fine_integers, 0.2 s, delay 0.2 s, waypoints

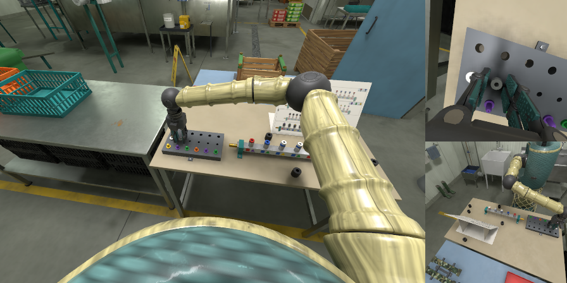R 667 262 20, 0 1 -100, 0 -100 -1, 34. Base. Camera 128 12 619, 66 10 -74, 15 -99 0
66658,26162,1953,-31365,47,38,3425,0,0,0

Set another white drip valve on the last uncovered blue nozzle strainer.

66580,26139,2032,-31415,4,2,921,8,0,-3
